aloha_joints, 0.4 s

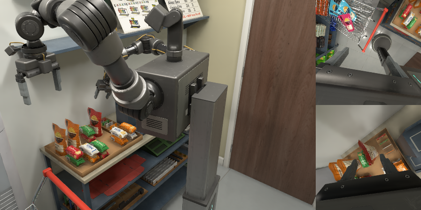R joints 95 29 -104 101 -68 -25 12, 623 -197 1129, 47 1 -88, -47 -84 -26, 66. L joints 11 143 13 118 -81 57 124, 297 447 1475, 0 0 -100, 0 -100 0, 110. Torso joints 928. Base. Camera -387 957 1822, 42 -79 -45, -88 -47 0
[0.185, 2.491, 0.235, 2.060, -1.411, 0.996, 2.173, 1.00, 1.659, 0.498, -1.813, 1.761, -1.192, -0.428, 0.218, 0.60, 0.928, 0.000, 0.000, 0.000]

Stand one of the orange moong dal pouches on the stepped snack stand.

[0.185, 2.492, 0.232, 2.056, -1.413, 0.998, 2.167, 1.00, 1.640, 0.154, -1.865, 1.454, -1.172, -0.381, 0.062, 0.60, 0.927, 0.000, 0.000, 0.000]
